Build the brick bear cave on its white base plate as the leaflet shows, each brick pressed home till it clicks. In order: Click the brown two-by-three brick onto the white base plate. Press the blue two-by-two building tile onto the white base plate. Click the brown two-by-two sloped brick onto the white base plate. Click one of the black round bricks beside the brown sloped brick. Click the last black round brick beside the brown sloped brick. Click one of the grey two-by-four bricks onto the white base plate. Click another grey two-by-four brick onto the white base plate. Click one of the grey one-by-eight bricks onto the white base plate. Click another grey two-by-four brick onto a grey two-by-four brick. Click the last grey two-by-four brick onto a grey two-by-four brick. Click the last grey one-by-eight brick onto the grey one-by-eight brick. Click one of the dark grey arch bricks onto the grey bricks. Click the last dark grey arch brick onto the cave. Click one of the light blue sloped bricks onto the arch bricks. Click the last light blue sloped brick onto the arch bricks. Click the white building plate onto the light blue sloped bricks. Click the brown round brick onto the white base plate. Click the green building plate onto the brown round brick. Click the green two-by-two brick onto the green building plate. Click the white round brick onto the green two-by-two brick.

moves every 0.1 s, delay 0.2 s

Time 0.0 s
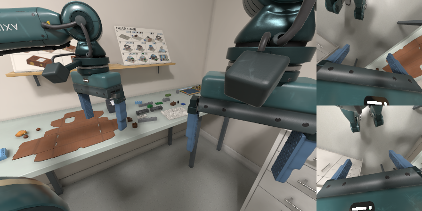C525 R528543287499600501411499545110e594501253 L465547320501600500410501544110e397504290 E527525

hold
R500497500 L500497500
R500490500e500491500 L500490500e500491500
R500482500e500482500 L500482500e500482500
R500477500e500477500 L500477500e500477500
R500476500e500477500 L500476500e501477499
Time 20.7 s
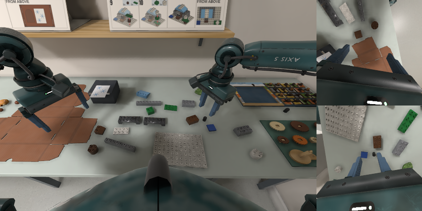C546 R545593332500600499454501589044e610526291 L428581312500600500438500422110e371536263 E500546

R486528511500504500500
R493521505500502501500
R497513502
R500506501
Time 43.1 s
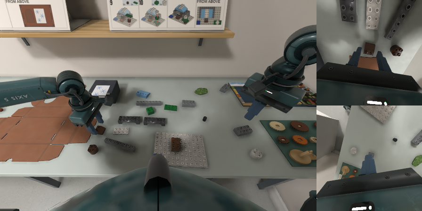C546 R573580312500600499437501578000e629531263 L438610322500600500487500401045e378543278 E500546

L500507500
L500503500
hold
hold
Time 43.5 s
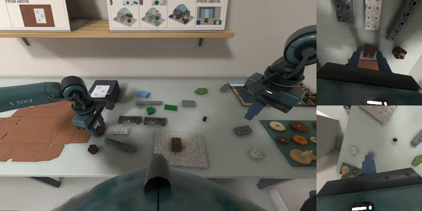C546 R573580312500600499437501578000e629531263 L438613322500600500486500401045e379545278 E500546

hold
L500500500501500500460
L500500500501500500460
L500500500500500500460
L500500500500500500465
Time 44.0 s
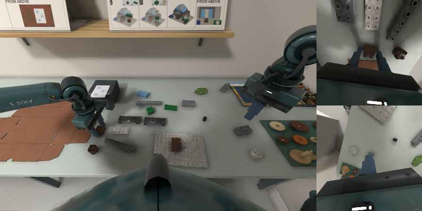C546 R573580312500600499437501578000e629531263 L438614322500600501486501401039e379545278 E500546

hold
hold
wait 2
L500493500
L501485500500501500500
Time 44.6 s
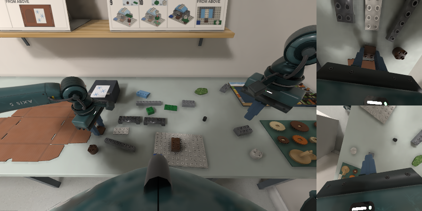C546 R573580312500600499437501578000e629531263 L438614322500600501486501401030e379545278 E500546

L507475498499507500500
L516470495499514500500
L529474491500522500500
L539483487500527500500
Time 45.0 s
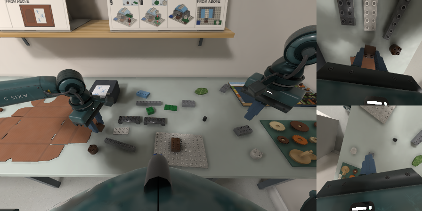C546 R573580312500600499437501578000e629531263 L440606321500600500479500402030e379543278 E500546

L548489484500529500500
L553491482500529500500e531493533
L555494481500527500500e538494535
L555496481499526500500e543494534
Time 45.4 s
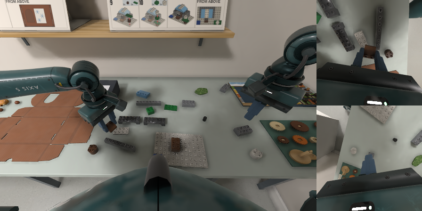C546 R573580312500600499437501578000e629531263 L458599315500600500443500418030e386540287 E500546

L555498481499525499500
L555500481500525499500
L555502481500525499500
L555504481500526499500
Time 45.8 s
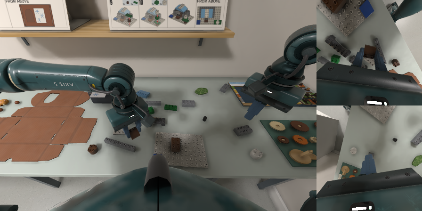C546 R573580312500600499437501578000e629531263 L481597307499600500416499446030e404537302 E500546

L552506482500528499500
L547507484500528499500
L537509487500524499500
L527510490500519500500
